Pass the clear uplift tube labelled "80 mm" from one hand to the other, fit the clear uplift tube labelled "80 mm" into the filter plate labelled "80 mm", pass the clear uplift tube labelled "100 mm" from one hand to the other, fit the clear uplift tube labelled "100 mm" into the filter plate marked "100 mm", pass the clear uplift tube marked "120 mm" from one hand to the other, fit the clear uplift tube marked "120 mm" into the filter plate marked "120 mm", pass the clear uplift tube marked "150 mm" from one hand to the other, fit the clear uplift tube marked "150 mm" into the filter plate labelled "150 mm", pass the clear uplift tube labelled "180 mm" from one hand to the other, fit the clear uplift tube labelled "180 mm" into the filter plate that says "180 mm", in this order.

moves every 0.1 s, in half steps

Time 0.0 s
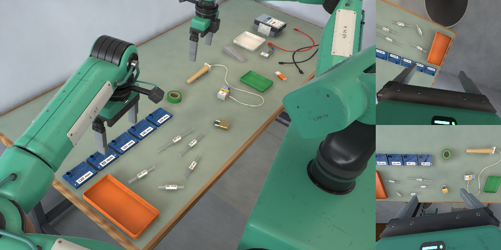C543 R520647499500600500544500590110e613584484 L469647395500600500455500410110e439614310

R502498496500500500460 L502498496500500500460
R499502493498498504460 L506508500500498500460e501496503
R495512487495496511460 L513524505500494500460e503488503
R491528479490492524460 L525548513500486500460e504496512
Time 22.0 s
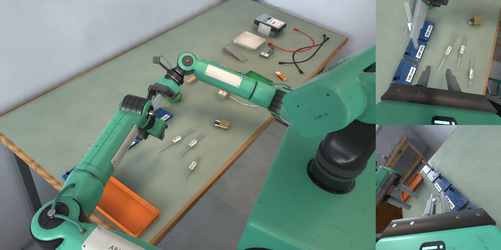C543 R480698480444556439458544579013e600684485 L491700449521588541589500454040e451656337

R503510534534454490500 L597528412453502524500
R503510536537454489500 L594528413453500524500
R503512536537454489500 L588526419454500522500
R503514536534456490500 L577526428459502520500
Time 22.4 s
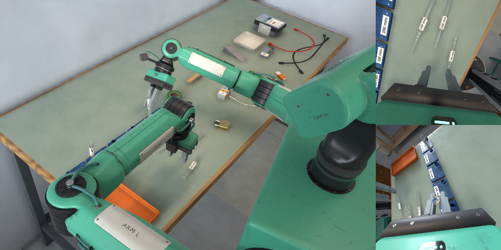C543 R480701488471575441434529570013e584678488 L510707432505599511589500454040e456647347

R503516534530462491500 L555524451473502513500
R502518527525470493500 L530520474484500506500
R501514513515482495500 L512514486492500503500
R501510503507492499500 L505506493
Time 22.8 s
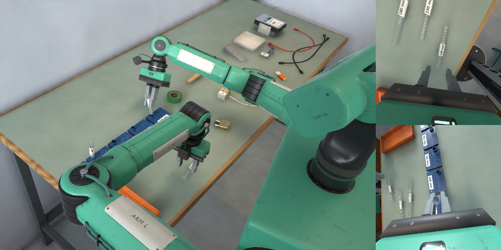C543 R481705493485584448423523560013e575674489 L515711427500600500588500453040e460647352

hold
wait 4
R501498498
hold
hold
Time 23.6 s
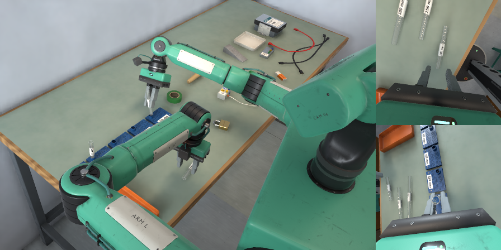C543 R481705493485584448423523560013e575674489 L515711427500600500588500453040e460647352

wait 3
R500496496
hold
hold
R502498496
hold
hold
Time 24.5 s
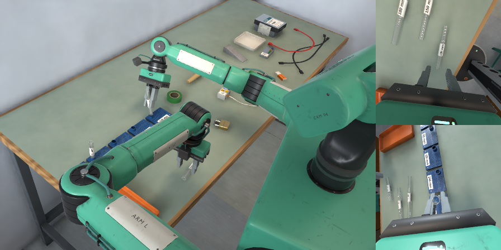C543 R481705493485584448423523560013e575674489 L515711427500600500588500453040e460647352

R504504500502498501500
R507512503
R503512503
R499508502
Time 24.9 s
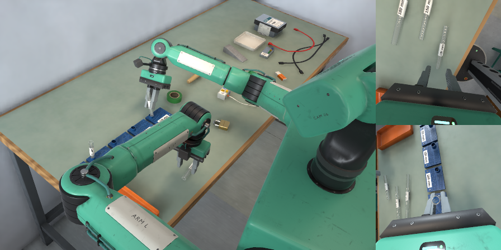C543 R481707494485585449422522559013e575674488 L515711427500600500588500453040e460647352

R496504500
R495506502
R495506502504500502500 L501500498
R496504500505500504500
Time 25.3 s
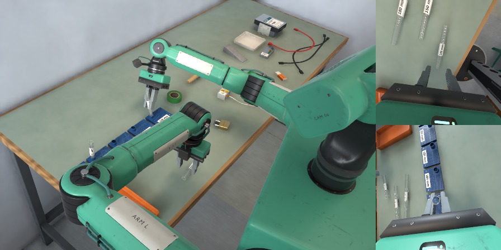C543 R480708494486585449422522559013e574674488 L516711426500600500588500453040e461647352

R498502499508500508500
R501502498510500513500
R502504496511500515500
R503506497511502515500
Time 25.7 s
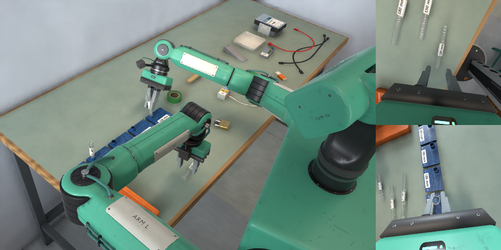C543 R481708494479586454421513560013e578675489 L516711426500600500588500453040e461647353

R504508495510500513500
R505512493511500511500
R505520493511500511500
R505524493507500509500
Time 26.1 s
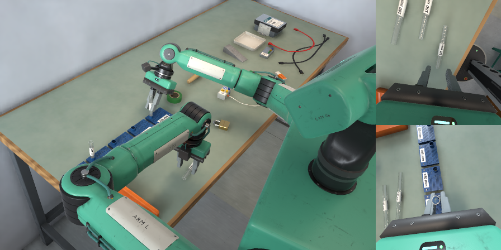C543 R482709493471587460421501561013e585676489 L516711426500600500588500453040e460647352

R504524495504500506500
R502522494505500504500
R502516496502500501500
R501516498500500496500
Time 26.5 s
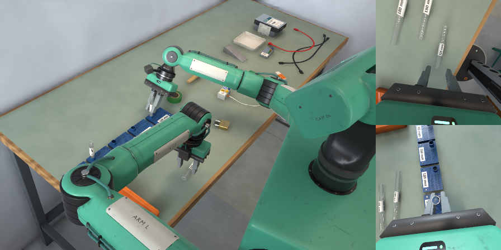C543 R482710493468587461421498561013e587677489 L516711426500600500588500453040e461647352

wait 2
R502516496
hold
R502514496 L500500500
R502508496 L498508499
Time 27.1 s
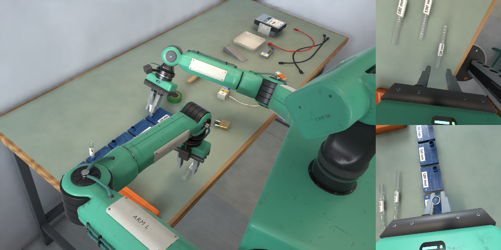C543 R482710493469587461421499561013e587677489 L516711426500600500588500453040e461647353

R502502496 L499518497
R502500496 L500532496
L500542496
L499536497
